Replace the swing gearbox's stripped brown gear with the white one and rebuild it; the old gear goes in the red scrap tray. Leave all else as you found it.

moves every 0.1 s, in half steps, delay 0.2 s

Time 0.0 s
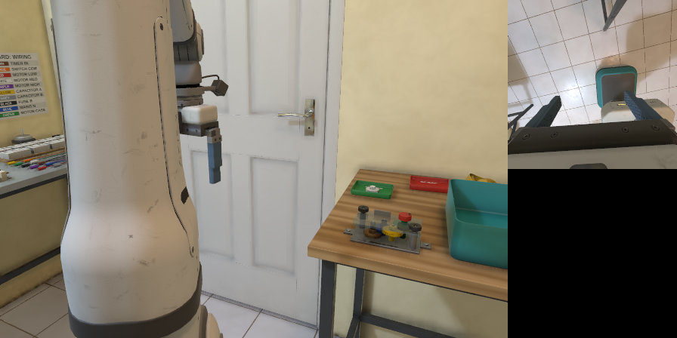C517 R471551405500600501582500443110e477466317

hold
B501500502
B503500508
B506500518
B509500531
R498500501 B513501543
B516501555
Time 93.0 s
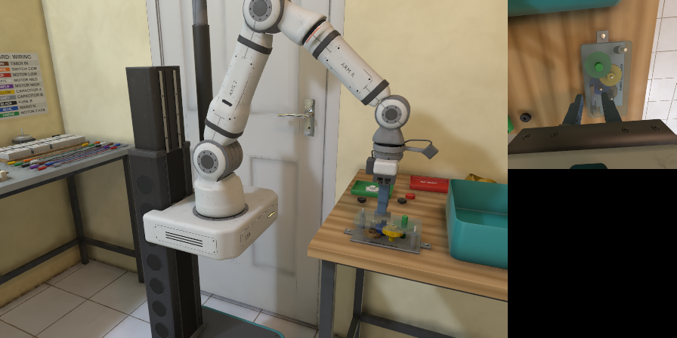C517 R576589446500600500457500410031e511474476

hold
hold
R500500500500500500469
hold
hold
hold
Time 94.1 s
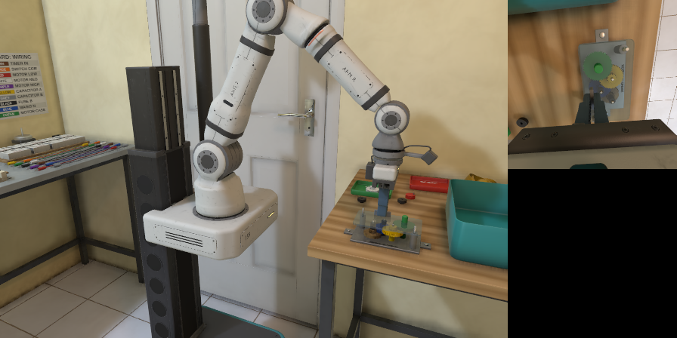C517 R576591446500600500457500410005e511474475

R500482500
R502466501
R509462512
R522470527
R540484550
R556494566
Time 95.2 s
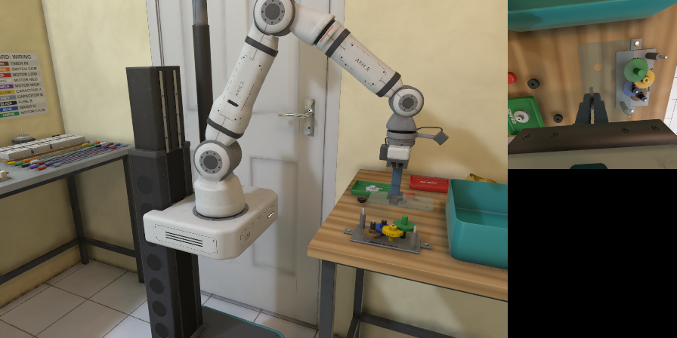C517 R591585464499600500457499410005e518476482

R501566502
R498550501
R498534499
R498516499
hold
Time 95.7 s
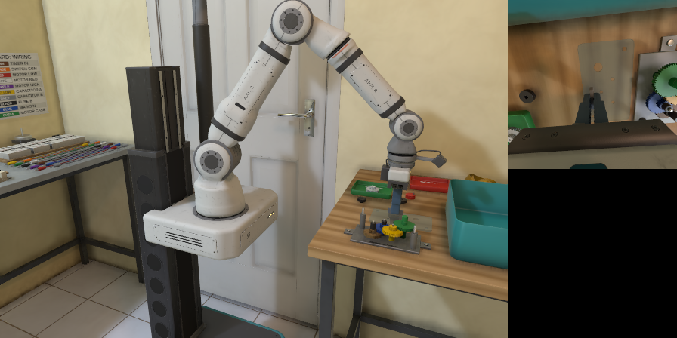C517 R592600466500600500457500410005e526481481

hold
R500502500500500500517
hold
hold
hold
hold
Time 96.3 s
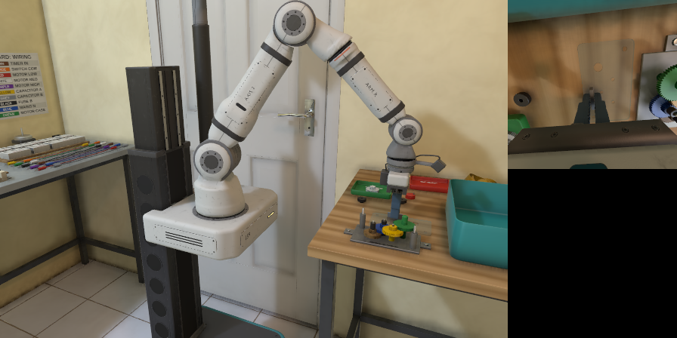C517 R592602466500600500457500410016e527481481

hold
R500486500
R499464498
R497442488
R494428469
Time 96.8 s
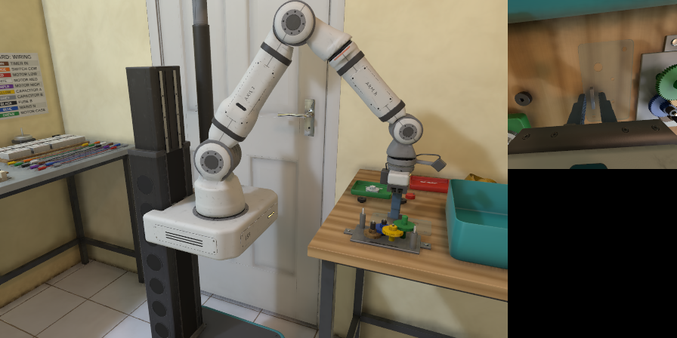C517 R592599466500600500457500410022e525480481

R489432443
R483456418
R479480404
R479494404
R482506424500500500500
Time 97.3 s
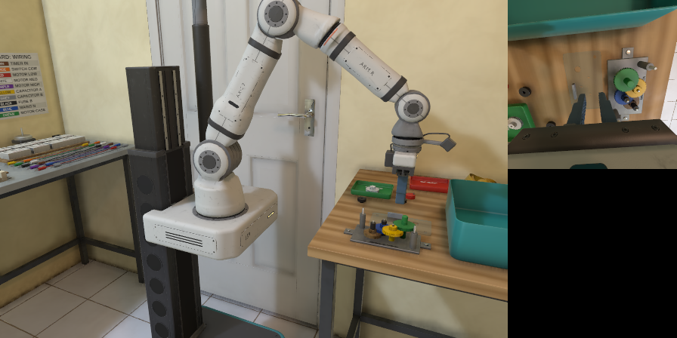C517 R588585449500600500457500410022e517476476

R489518451
R494528477
R498532492
R499526498
R500512500
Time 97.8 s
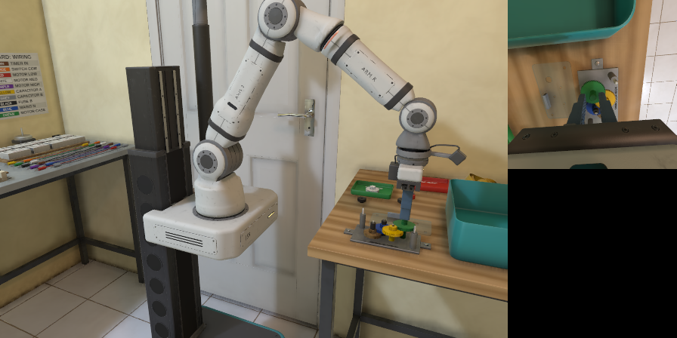C517 R586590437500600501457500410022e519478470

hold
hold
hold
R500500500500500500478
hold
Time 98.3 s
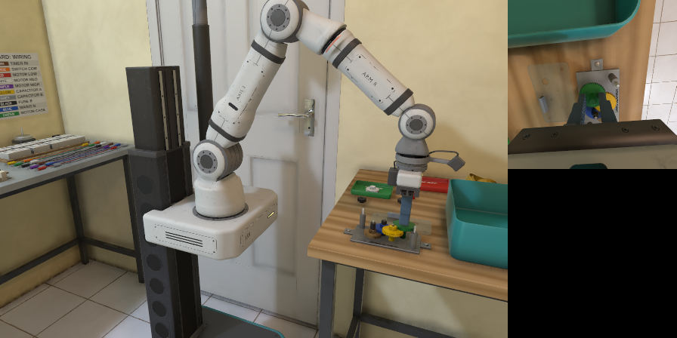C517 R586592437500600500457500410022e520479470

hold
hold
R500496500
R500480500
R501462504
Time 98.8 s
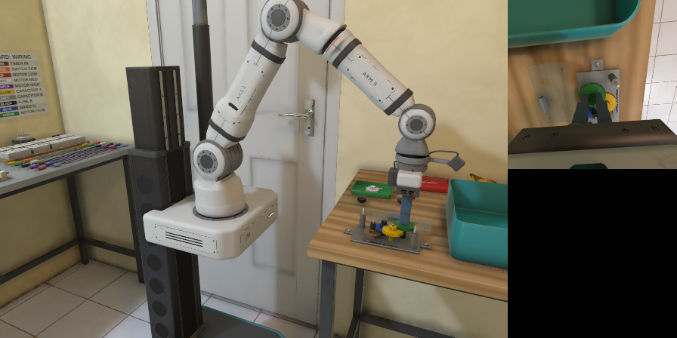C517 R586592437500600500457500410012e519479470

R510454522
R522456546
R534474574
R543490592
R547502601
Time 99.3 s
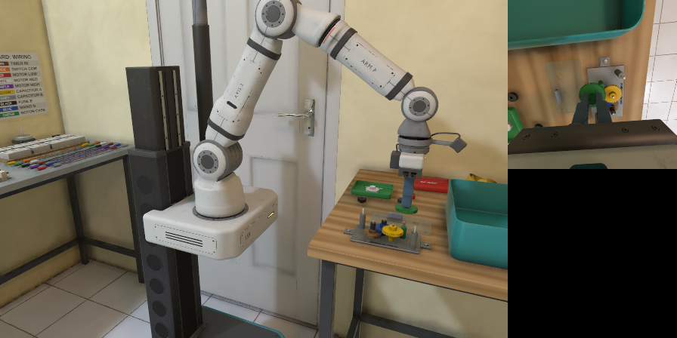C517 R590582446500600500457500410012e517476475

R547510601
R541530593
R535552580
R524568554
R513570528
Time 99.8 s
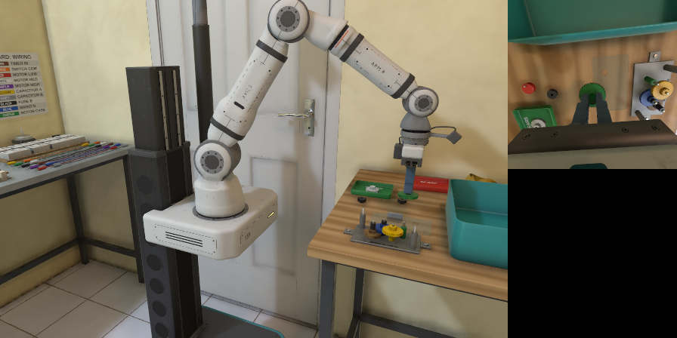C517 R601588471499600500457500410012e526480484

R503556510
R499536502
R500516500
hold
hold
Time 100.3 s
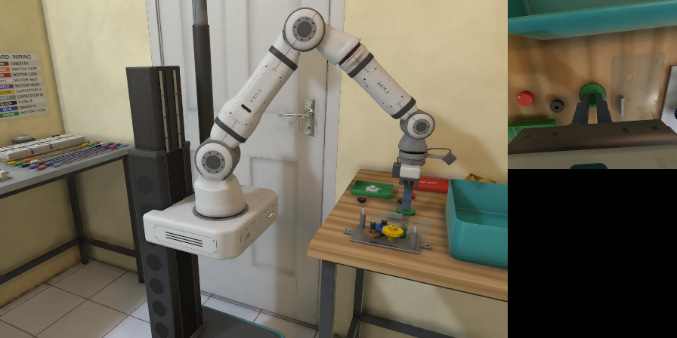C517 R603600475500600501457500410012e532484484

R500502500499500498512
hold
R500502500500500500500
hold
hold
hold
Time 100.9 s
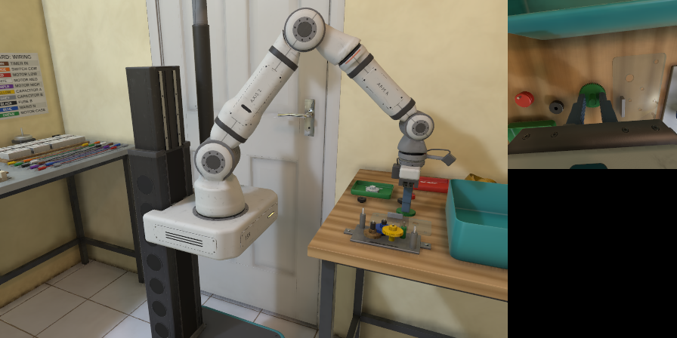C517 R603601475500600500457500410024e532484484

R500488500
R500468500
R496448491
R486436477
R474440455
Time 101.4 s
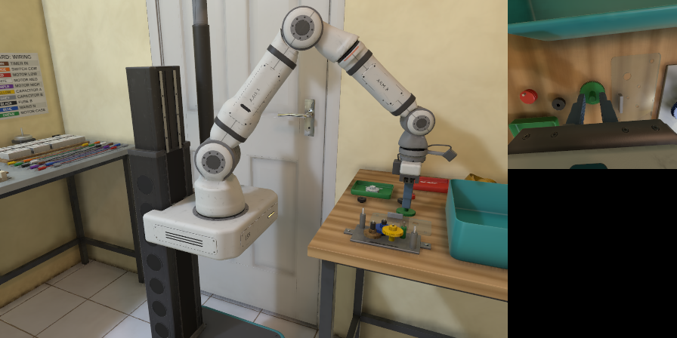C517 R603595474500600500457500410024e529482485

R460458434
R452478419
R447492415
R446498413
R446500413
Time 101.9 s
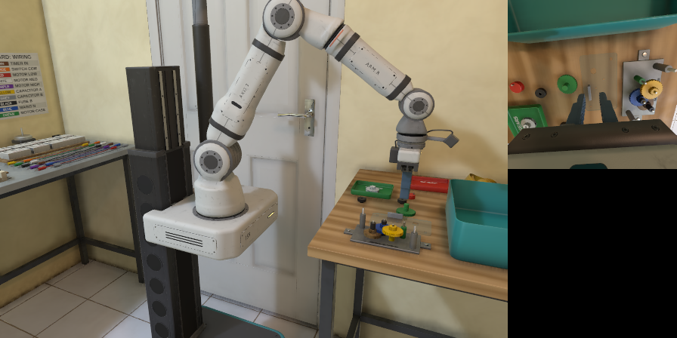C517 R592585457500600501457501410024e518477479

R449502416
R451506422
R464516439
R478532464
R490542486
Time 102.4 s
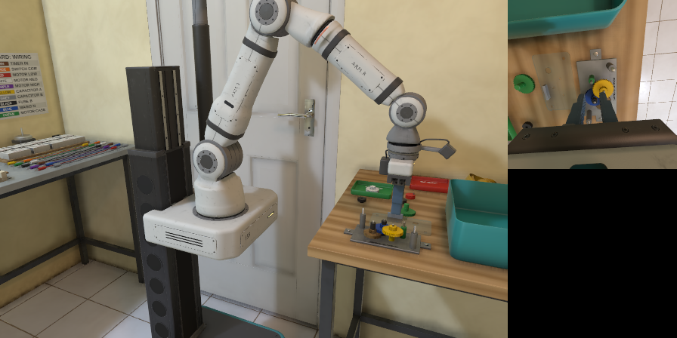C517 R579587436500600501457501410024e513475472

R497538497
R500524500
R500512500
R500502500
hold
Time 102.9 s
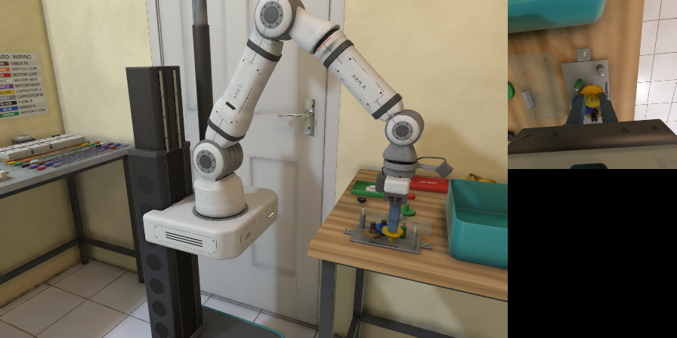C517 R578595434500600500457500410024e516478469

hold
hold
R500500500500500500476
hold
hold
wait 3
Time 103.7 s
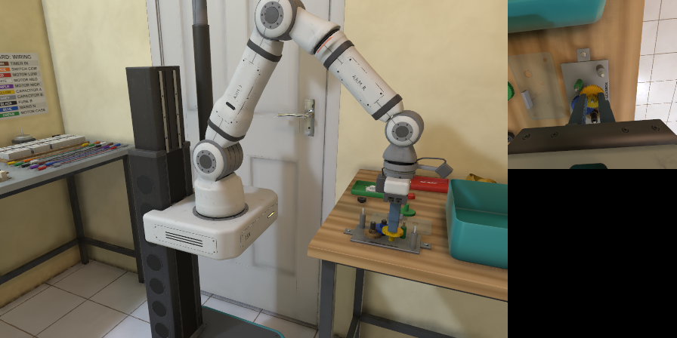C517 R578595434500600500457500410014e516478469

R500496500
R500480500
R501460502
R501448510
R506448523
R513462557
